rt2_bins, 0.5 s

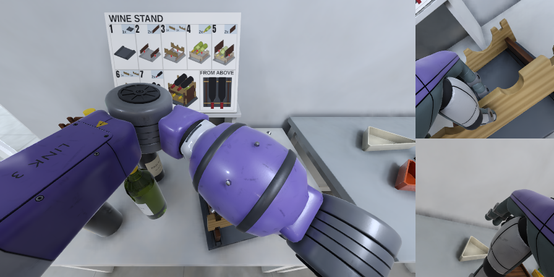R 387 -441 395, 32 -22 -92, 76 -52 39, 96, tips 15 -12 123, 21 106 124, 4 106 125, -13 107 122. L 309 -130 148, 0 0 -100, -99 -14 0, 7, tips 16 -36 125, 21 -58 126, 4 -58 126, -13 -57 122. Base. Head 0 43. Camera 171 0 513, 73 0 -68, 0 -100 0

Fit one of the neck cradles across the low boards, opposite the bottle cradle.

0 128 128 128 128 128 128 0 128 128 128 128 128 128 128 128 128 128 128 128 129 128 118 130 124 126 255 128 128 128 128 128 128 128 128 128 128 128 128 128 128 128 128 128
